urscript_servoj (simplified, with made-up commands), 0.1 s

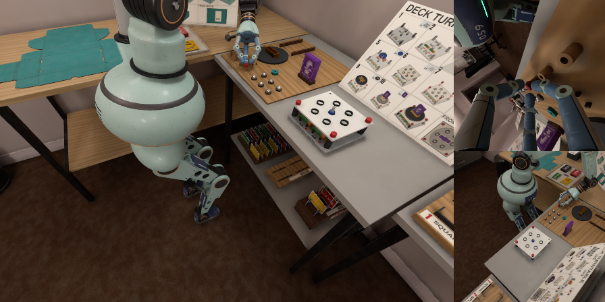R joints -29 45 107 -29 72 50, 290 64 842, -38 -68 -62, 90 -13 -41, 16, tips 0 -18 146, 11 6 146, -15 10 146. Torso joints 263. Base. Camera -160 -632 1278, 30 56 -77, 89 -45 2
servoj([-0.5059, 0.7778, 1.8686, -0.5051, 1.2535, 0.8767])
rq_move(226)
set_thumb([0.000, -0.018, 0.146])
set_index([0.011, 0.006, 0.146])
set_middle([-0.015, 0.010, 0.146])
set_torso([0.263])
set_base([0.000, 0.000, 0.0000])

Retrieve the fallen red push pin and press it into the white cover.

servoj([-0.5184, 0.7558, 1.8491, -0.4900, 1.2928, 0.8619])
rq_move(215)
set_thumb([0.000, -0.019, 0.146])
set_index([0.016, 0.010, 0.146])
set_middle([-0.016, 0.010, 0.146])
